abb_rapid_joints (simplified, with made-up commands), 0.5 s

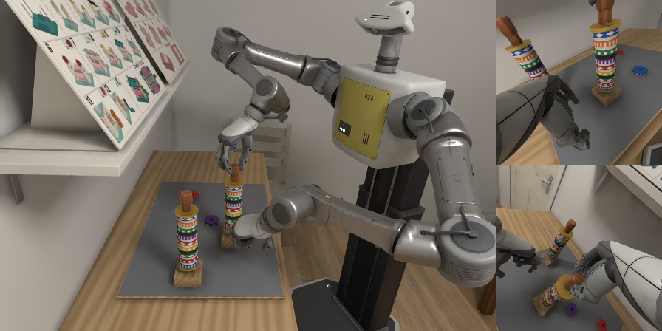R joints 100 44 -94 132 56 -79 112, 551 4 1138, 0 0 -100, 100 8 0, 20, tips 15 32 134, 26 68 135, 6 67 135, -12 47 60. L joints 41 60 -56 122 64 -49 36, 549 141 964, -24 -25 -94, -79 61 4, 38, tips 13 -13 128, 16 -89 130, 7 -47 80, -11 -44 71. Torso joints 815. Base. Camera 882 816 1569, -38 -82 -44, -92 40 5
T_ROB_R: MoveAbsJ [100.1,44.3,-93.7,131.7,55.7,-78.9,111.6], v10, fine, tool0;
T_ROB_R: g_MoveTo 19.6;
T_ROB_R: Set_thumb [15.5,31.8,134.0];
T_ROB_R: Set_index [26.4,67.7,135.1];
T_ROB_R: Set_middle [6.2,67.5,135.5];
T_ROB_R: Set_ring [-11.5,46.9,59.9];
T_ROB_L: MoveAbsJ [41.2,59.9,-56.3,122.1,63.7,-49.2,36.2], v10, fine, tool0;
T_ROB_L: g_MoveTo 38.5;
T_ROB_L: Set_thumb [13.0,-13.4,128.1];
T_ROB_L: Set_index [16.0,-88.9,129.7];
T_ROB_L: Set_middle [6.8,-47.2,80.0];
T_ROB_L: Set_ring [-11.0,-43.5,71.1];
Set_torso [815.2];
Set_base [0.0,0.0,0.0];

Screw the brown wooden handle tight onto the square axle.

T_ROB_R: MoveAbsJ [100.2,44.2,-93.6,131.6,56.0,-79.1,112.0], v10, fine, tool0;
T_ROB_R: g_MoveTo 23.9;
T_ROB_R: Set_thumb [15.0,29.0,133.4];
T_ROB_R: Set_index [26.7,70.4,135.3];
T_ROB_R: Set_middle [6.2,69.8,135.7];
T_ROB_R: Set_ring [-11.6,47.0,60.0];
T_ROB_L: g_MoveTo 38.8;
T_ROB_L: Set_thumb [12.7,-12.8,128.7];
T_ROB_L: Set_middle [6.8,-47.2,80.1];
T_ROB_L: Set_ring [-11.0,-43.5,71.2];
Set_base [0.1,0.0,0.0];
